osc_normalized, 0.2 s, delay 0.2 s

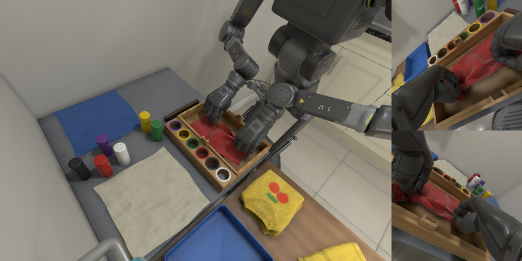R 385 43 29, 19 9 -98, 96 17 20, 0, tips 18 53 119, 23 60 126, 4 54 124, -13 53 122, -28 54 109. L 361 179 30, -13 -8 -99, -98 -17 14, 0, tips 18 -49 120, 23 -61 126, 4 -56 124, -12 -54 122, -27 -55 109. Base. Camera 755 425 608, -37 -50 -78, -86 50 8

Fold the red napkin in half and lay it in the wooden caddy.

[0.000, 0.000, 0.000, 0.000, 0.000, 0.000, 1.00, 0.000, 0.000, 0.000, 0.000, 0.000, 0.000, 0.000, 0.000, 0.000, 0.000, 0.000, 0.000, 0.000, 0.000, 0.000, 0.000, 0.000, 0.000, 0.000, 0.000, 0.000, 1.00, 0.000, 0.000, 0.000, 0.000, 0.000, 0.000, 0.000, 0.000, 0.000, 0.000, 0.000, 0.000, 0.000, 0.000, 0.000, 0.000, 0.000, 0.000]
